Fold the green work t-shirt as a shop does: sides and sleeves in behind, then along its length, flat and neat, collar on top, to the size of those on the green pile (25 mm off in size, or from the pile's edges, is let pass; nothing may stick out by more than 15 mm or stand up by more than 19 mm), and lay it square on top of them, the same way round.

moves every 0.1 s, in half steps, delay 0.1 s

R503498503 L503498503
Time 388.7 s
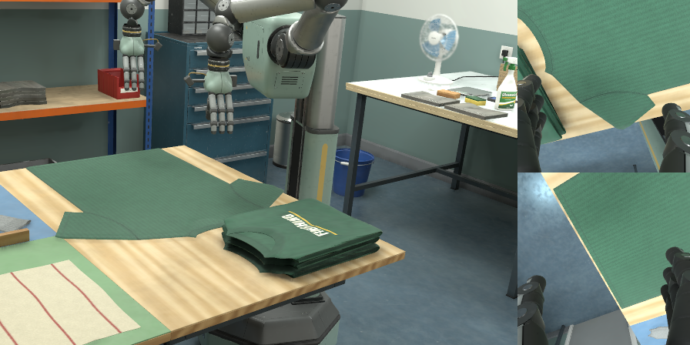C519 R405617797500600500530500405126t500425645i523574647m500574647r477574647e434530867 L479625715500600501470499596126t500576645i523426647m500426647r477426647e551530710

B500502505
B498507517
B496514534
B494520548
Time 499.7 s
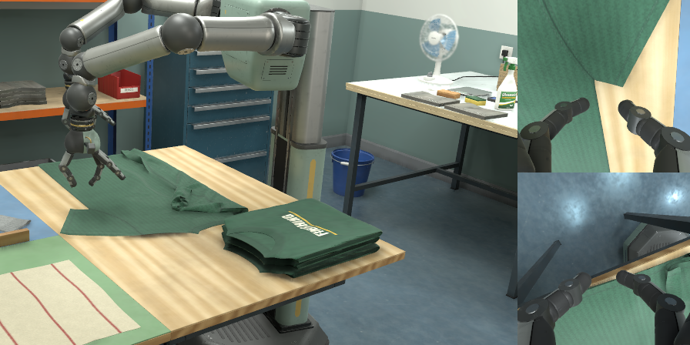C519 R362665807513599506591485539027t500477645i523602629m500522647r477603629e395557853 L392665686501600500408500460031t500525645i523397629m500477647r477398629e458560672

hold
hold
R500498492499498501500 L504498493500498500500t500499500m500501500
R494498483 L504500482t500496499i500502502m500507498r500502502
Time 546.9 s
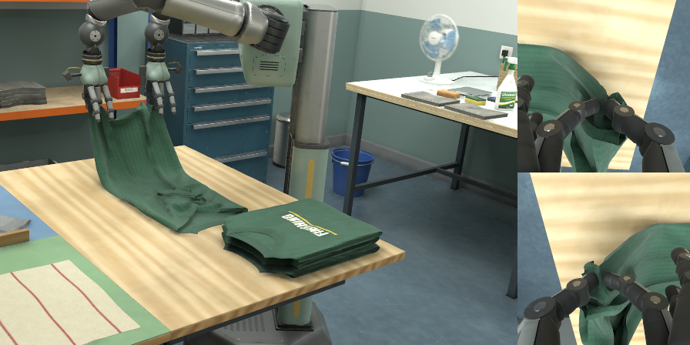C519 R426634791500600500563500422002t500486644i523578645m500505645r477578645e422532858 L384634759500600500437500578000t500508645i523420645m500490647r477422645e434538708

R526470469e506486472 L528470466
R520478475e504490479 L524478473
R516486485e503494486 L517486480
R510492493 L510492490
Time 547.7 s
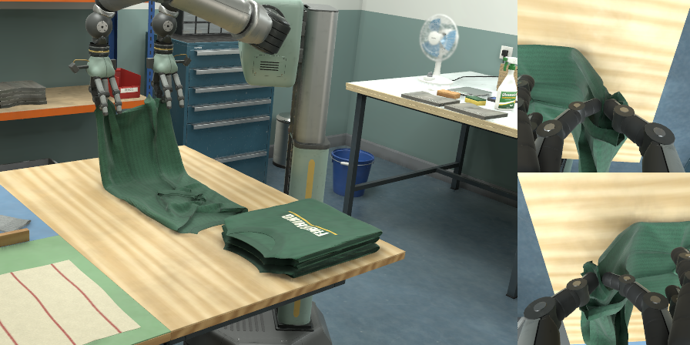C519 R433626782500600501563500422002t500486644i523578645m500505645r477578645e424528850 L390627749501600500437500578000t500508645i523420645m500490647r477422645e441532699

hold
hold
L501498504
hold
L501498504
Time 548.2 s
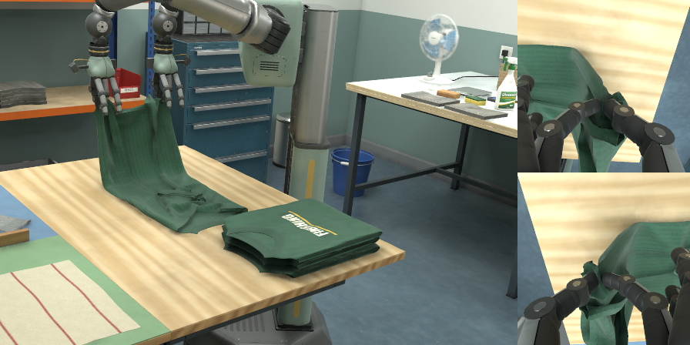C519 R433626782500600501563500422002t500486644i523578645m500505645r477578645e424528850 L390627749501600500438500578000t500508645i523420645m500490647r477422645e440532699

hold
R503498503
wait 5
B499501500
B495507500
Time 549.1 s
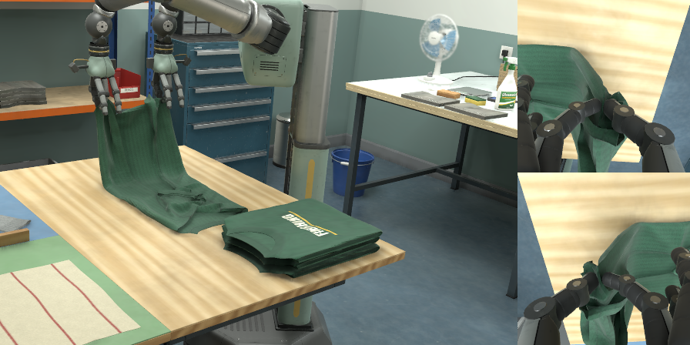C519 R433626782500600500563500422002t500486644i523578645m500505645r477578645e424528850 L390627750501600500437500578000t500508645i523420645m500490647r477422645e440532699

B489516500
B482526500
B475535500
B470543500
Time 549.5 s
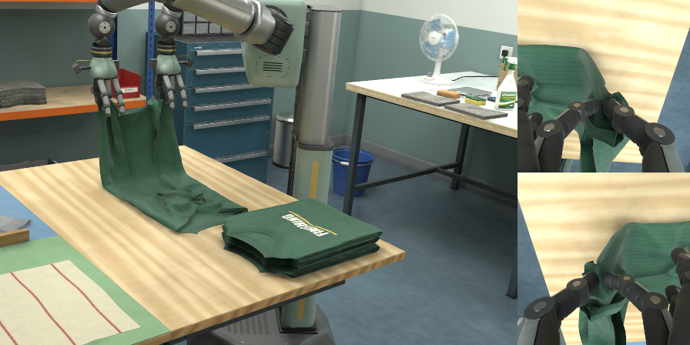C519 R437627778501600500563500422002t500486644i523578645m500505645r477578645e429528844 L394627745501600500438501578000t500508645i523420645m500490647r477422645e445532693

B467547500
B464551501
B462552500
R501500501 B464551500
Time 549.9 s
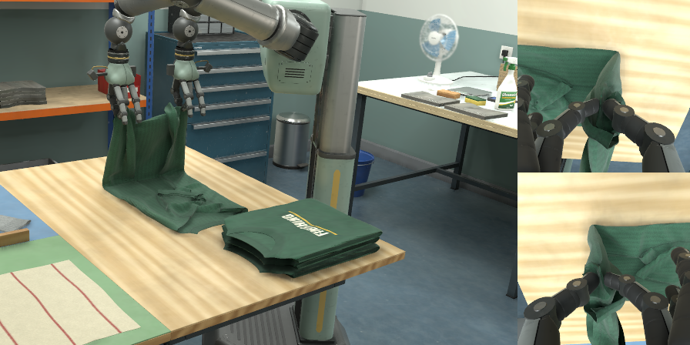C519 R453626757500600500563500422002t500486644i523578645m500505645r477578645e444528825 L411627724501600500437500578000t500508645i523420645m500490647r477422645e461532674

B466548500
B470543501
B474536501
B479529500
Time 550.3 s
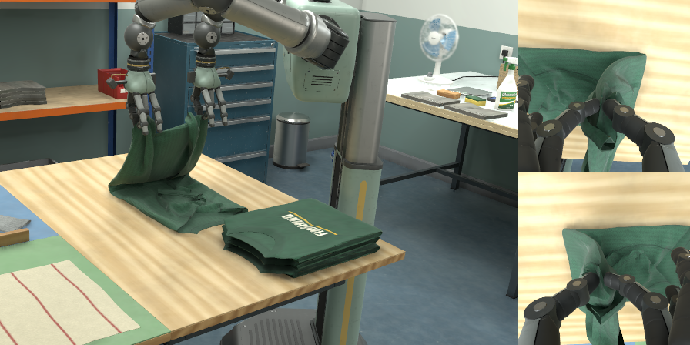C519 R470626736500600501563501422002t500486644i523578645m500505645r477578645e461528805 L428627703500600501437500578000t500508645i523420645m500490647r477422645e477532654

B486521500
B493511500
hold
hold
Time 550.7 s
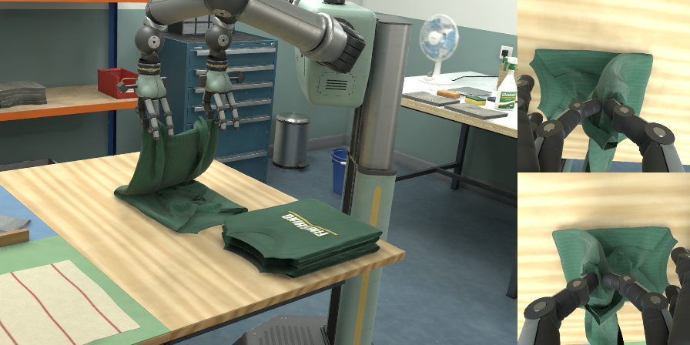C519 R478626727500600501563501422002t500486644i523578645m500505645r477578645e468528796 L435627694500600501437500578000t500508645i523420645m500490647r477422645e484532645

hold
hold
hold
hold
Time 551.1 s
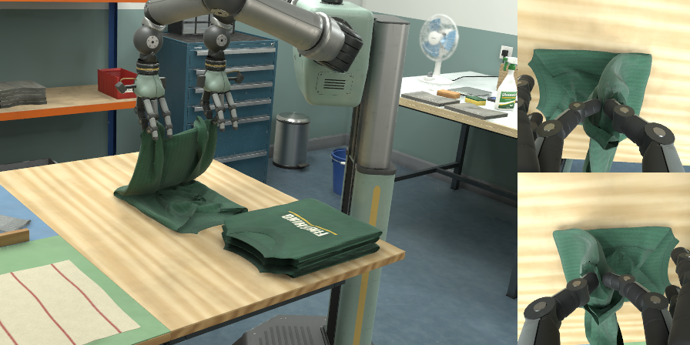C519 R477627728500600500563500422002t500486644i523578645m500505645r477578645e468528796 L434627696501600500437500578000t500508645i523420645m500490647r477422645e485532645

hold
hold
hold
hold
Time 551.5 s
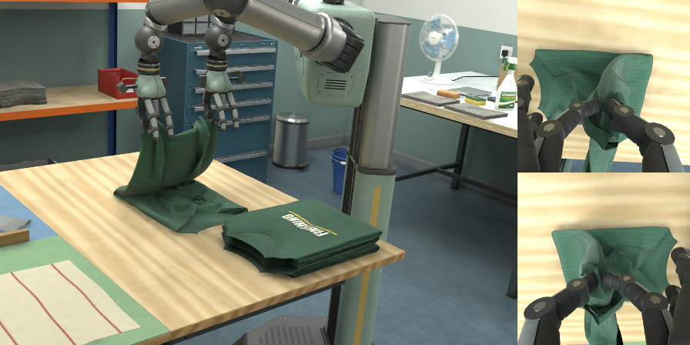C519 R477627728500600501563500422002t500486644i523578645m500505645r477578645e468528796 L435627695501600500437500578000t500508645i523420645m500490647r477422645e485532645

hold
hold
hold
hold
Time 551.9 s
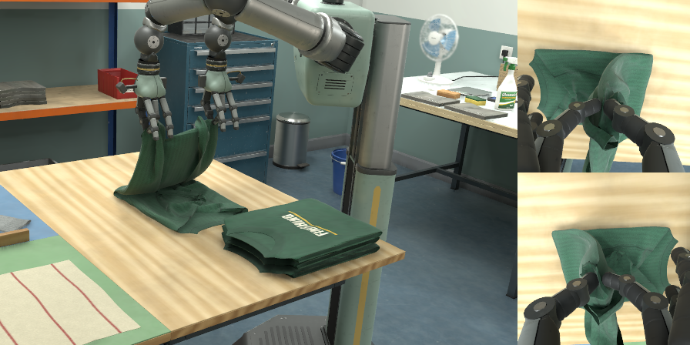C519 R477627728500600501563500422002t500486644i523578645m500505645r477578645e468528796 L435627695501600500437500578000t500508645i523420645m500490647r477422645e485532645

R506502497 L506502497
R510508493 L510506493
R516514485 L516514485
R520522477 L520520477
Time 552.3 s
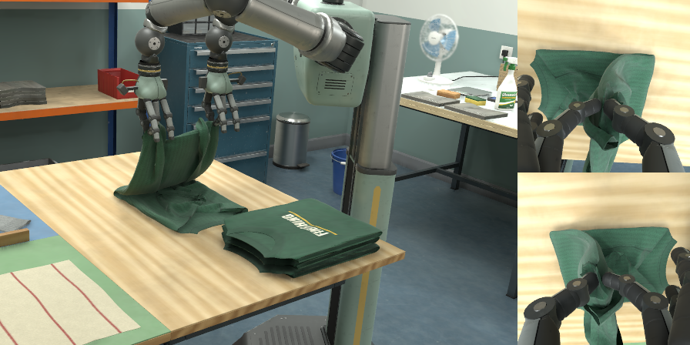C519 R478628727500600500563500422002t500486644i523578645m500505645r477578645e468529794 L436628694501600500437500578000t500508645i523420645m500490647r477422645e485532644

R524528470 L524528470
R526532469 L527532468
R527536470499500501500 L527536468499500501500
R526538472 L527538470
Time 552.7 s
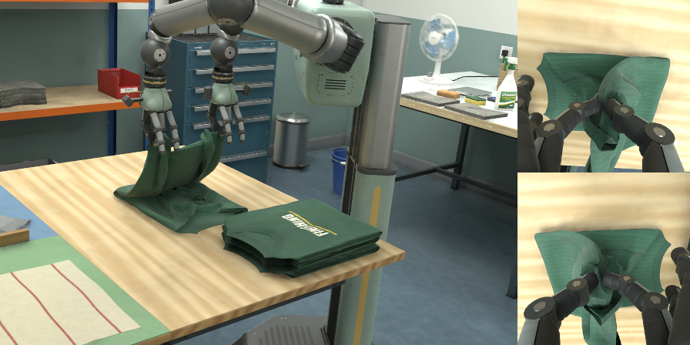C519 R483635720500600501563500422002t500486644i523578645m500505645r477578645e467533786 L440635687500600500437500578000t500508645i523420645m500490647r477422645e488535637

R524540473 L526540475
R523542475 L524542473
R524544476 L523542475
R521544476 L521544476
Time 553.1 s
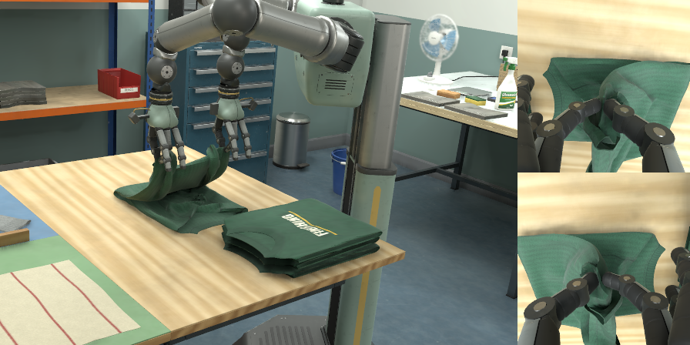C519 R488644713500600500563500422002t500486644i523578645m500505645r477578645e467540778 L445644680500600500437500578000t500508645i523420645m500490647r477422645e491540631

R520544480e506528466 L521546476
R520546480e506526469 L521546479
R518548482 L520546480
R517546483 L517546483e501522493
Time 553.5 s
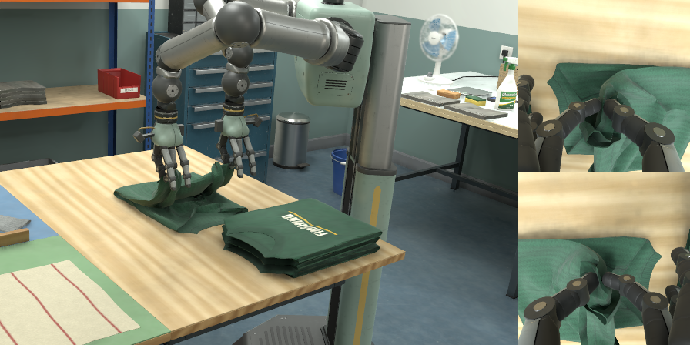C519 R492654708500600500563500422002t500486644i523578645m500505645r477578645e469546769 L449654675500600500438500578000t500508645i523420645m500490647r477422645e493546627

R516546485 L516548485
R514548486 L514546486e501534493
R513546487 L513546484e504544490
R511544489e503546486 L511544486e506540489
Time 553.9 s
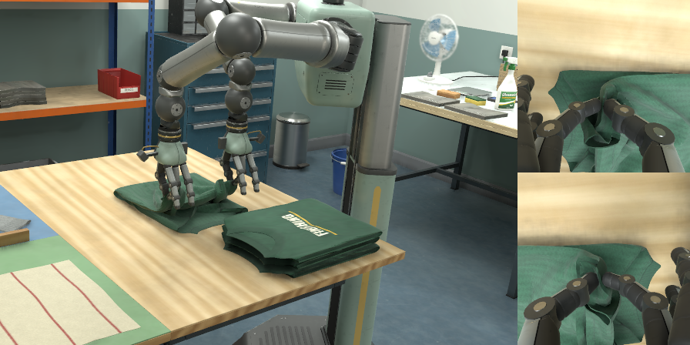C519 R495665705500600500562500422002t500486644i523578645m500505645r477578645e470554763 L452665671500600500437500578000t500508645i523420645m500490647r477422645e494552625

R509538492e500554494 L510538490e504542493
R507534496e500554500 L509532494499500501500e504538493
R507524499e500544503 L507524496e501528499
R504514499e501528501 L504514499
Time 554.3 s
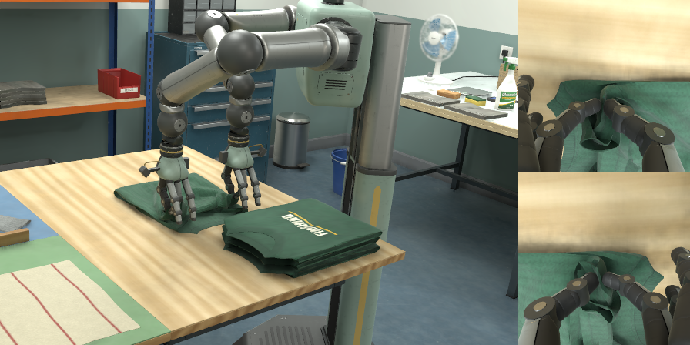C519 R496674702500600500563500422002t500486644i523578645m500505645r477578645e471565761 L454674669500600500437500578000t500508645i523420645m500490647r477422645e495561622

R503506500e500516503
hold
hold
hold
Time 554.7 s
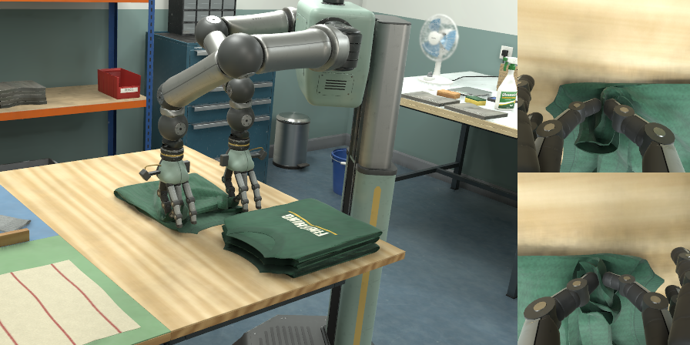C519 R497675702500600500562500422002t500486644i523578645m500505645r477578645e471569761 L454675669500600500437500578000t500508645i523420645m500490647r477422645e495562622

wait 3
R503498500 L504498499t500481490
R506496497500498500500t500510496i500505497m500486492r500505498 L506496497t500489494i500495497m500520489r500494497
R507496496t500496499i500514492m500505499r500516491 L507496496t500507499i500488493m500500497r500485491
R509496494t500485501i500518489m500521502r500518489 L507496496t500520500i500480486m500484500r500483490
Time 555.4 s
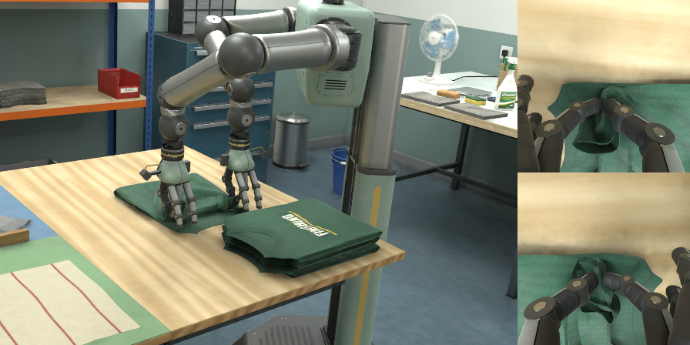C519 R497675701500600500563500422002t500486644i523580644m500506645r477580644e471569761 L455675668500600500437500578000t500508645i523418644m500490647r477420644e496562622

R507496496t500483501i500518489m500524502r500519487 L507494496t500523500i500482488m500479500r500486491
R506494497t500484502i500514490m500521502 L507492496t500520501i500488490r500489492
R506490497t500492501m500510501 L506490497t500511500i500494495m500490500r500492494
R504486499m500503500r500503497 L504486499t500504500m500497500r500494495
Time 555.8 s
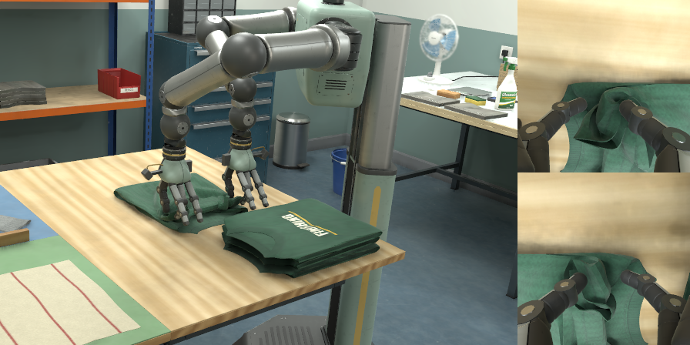C519 R498674700500600500563500422040t500471645i523601631m500528647r477601631e472569760 L456674667500600500437500578039t500529645i523399631m500472646r477403633e497562620

R503480500 L503478500r500496497
R503472500r500501499 L503472500
R504464501 L503464503
R503460503 L503458503
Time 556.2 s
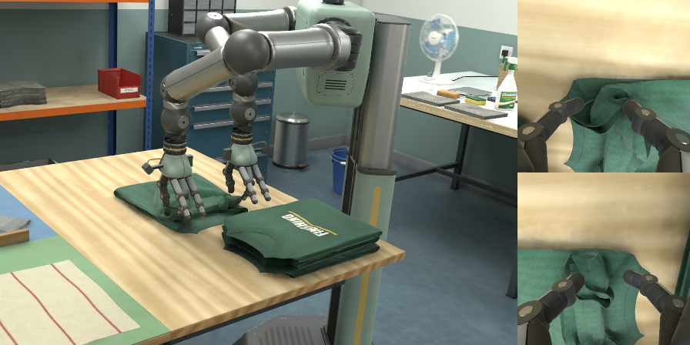C519 R498669699500600500563500422042t500469645i523603629m500529647r477603629e472566760 L456669666500600500437500578043t500531645i523397629m500471646r477397629e499560619

R501456501 L501454504
R501456504 L501456504
R499456504 L499456504
R499462504e501462501 L499460507
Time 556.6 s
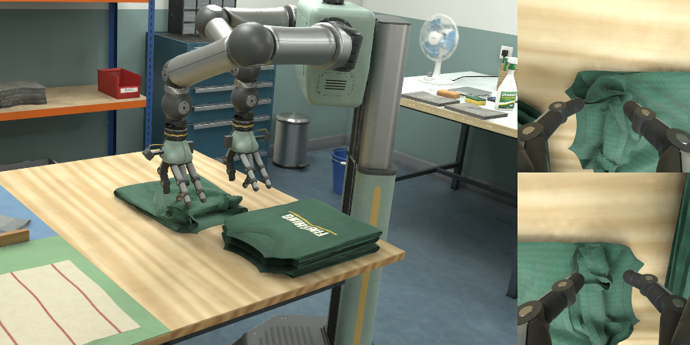C519 R498660700500600500563500423042t500469645i523603629m500529647r477603629e471561761 L456660666500600500437500578043t500531645i523397629m500471646r477397629e501555618

R499470507e503456500 L497470506
R500478506e503468500 L499478504
R500488503e500482503 L501486504
hold
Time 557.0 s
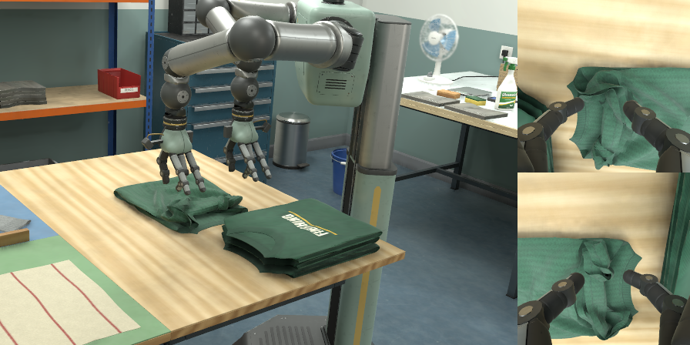C519 R498654700500600500563500423042t500469645i523603629m500529647r477603629e471553762 L455654667500600500437500578043t500531645i523397629m500471646r477397629e501552618

hold
hold
B500499500
R503498503 B505492502
B513480505
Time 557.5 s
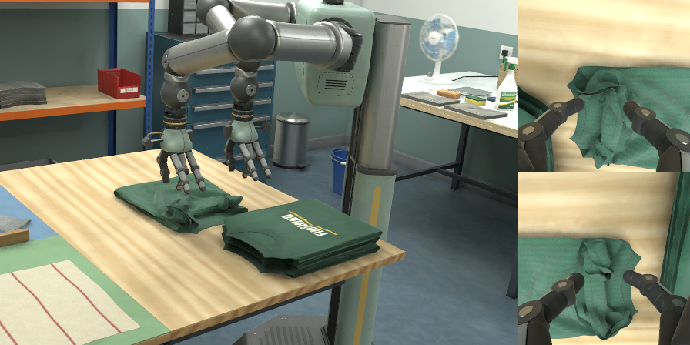C519 R498654700500600500563500423042t500469645i523603629m500529647r477603629e471553762 L455654667500600500437500578043t500531645i523397629m500471646r477397629e501552618

B521467507
L494498511499500499500 B525460508
L496498510 B525460508
B520468507
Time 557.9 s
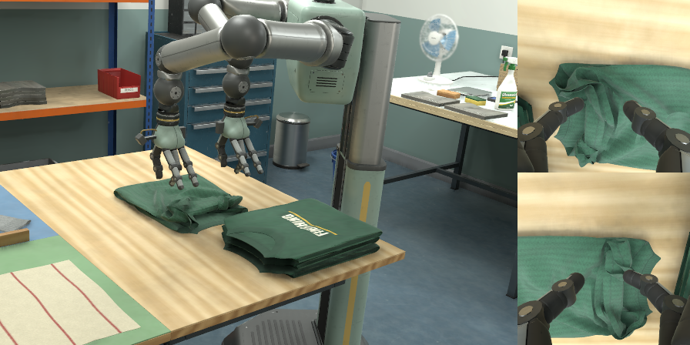C519 R490654711500600500565500424042t500469645i523603629m500529647r477603629e462552773 L448654677500600500436500577043t500531645i523397629m500471646r477397629e494552629

B513479505
R511498489
hold
hold
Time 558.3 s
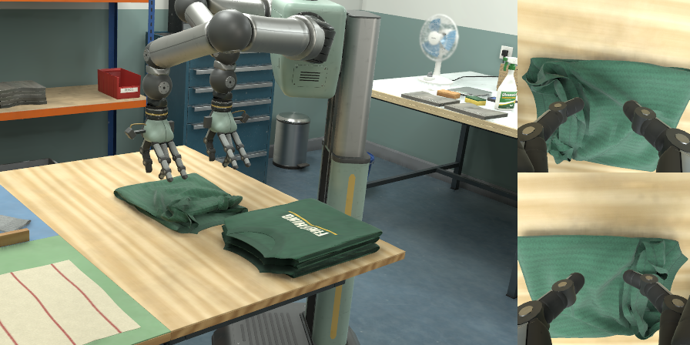C519 R483654720500600500566499425042t500469645i523603629m500529647r477603629e455552779 L442654686500600499435501576043t500531645i523397629m500471646r477397629e490552637

hold
hold
hold
hold
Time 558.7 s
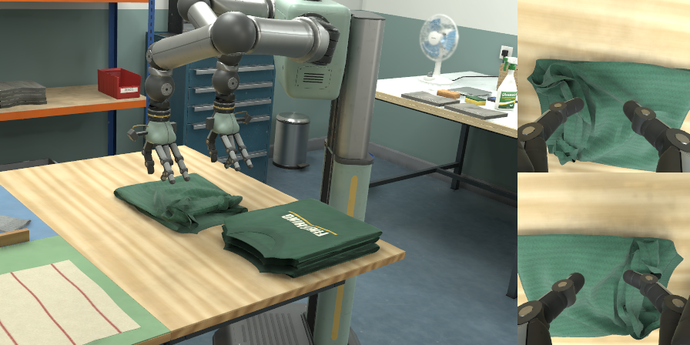C519 R484654718500600500566500425042t500469645i523603629m500529647r477603629e455552779 L443654684500600500435500576043t500531645i523397629m500471646r477397629e490552636

hold
hold
hold
R494498511499500499500 L494498511499500499500
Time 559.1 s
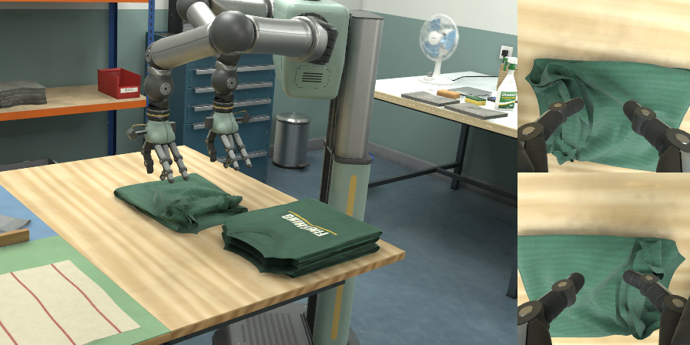C519 R484654719500600500566500425042t500469645i523603629m500529647r477603629e455552779 L443654684500600500435500576043t500531645i523397629m500471646r477397629e490552636

R487498521 L484498521
R479500532496502499500 L474498531497500497500
R472502542494502497500 L469500539494502497500
R467506549494502494500 L463504545493502496500
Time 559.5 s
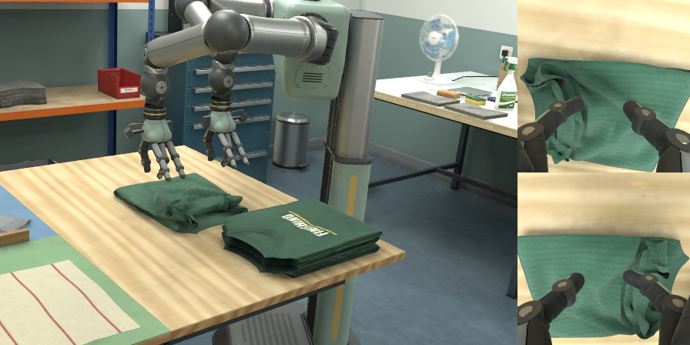C519 R481654722501600499565498424042t500469645i523603629m500529647r477603629e453552784 L439654688501600499435502576043t500531645i523397629m500471646r477397629e485552640

R467508549494502494500 L462508547493502496500
R466512548494500494500 L462510547494500494500
R467516547494500494500 L462514544496500496500
R469518548493502496500 L462518544494502497500
